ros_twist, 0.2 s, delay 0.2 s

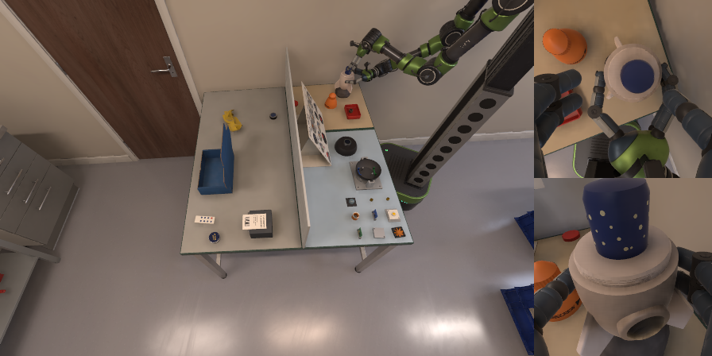R 603 -4 933, 94 23 -26, 23 -97 0, 79, tips 0 -47 145, 12 49 146, -12 50 146. L 592 12 1037, 32 0 -95, 6 -100 2, 73, tips 0 45 145, 12 -44 147, -12 -45 146. Base. Camera 351 1461 2003, 29 -44 -85, -88 -47 -5

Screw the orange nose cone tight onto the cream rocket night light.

right_twist: {linear: {x: 0.000, y: 0.000, z: 0.000}, angular: {x: 0.00, y: 0.00, z: 0.00}}
right_gripper: {position: 0.064}
right_thumb: {thumb_x: 0.000, thumb_y: 0.000, thumb_z: 0.000}
right_index: {index_x: 0.000, index_y: 0.000, index_z: 0.000}
right_middle: {middle_x: 0.000, middle_y: 0.000, middle_z: 0.000}
left_twist: {linear: {x: 0.071, y: 0.157, z: -0.081}, angular: {x: -0.09, y: 0.31, z: 0.65}}
left_gripper: {position: 0.074}
left_thumb: {thumb_x: 0.000, thumb_y: 0.000, thumb_z: 0.000}
left_index: {index_x: 0.000, index_y: 0.000, index_z: 0.000}
left_middle: {middle_x: 0.000, middle_y: 0.000, middle_z: 0.000}
cmd_vel: {linear: {x: 0.000, y: 0.000}, angular: {z: 0.00}}
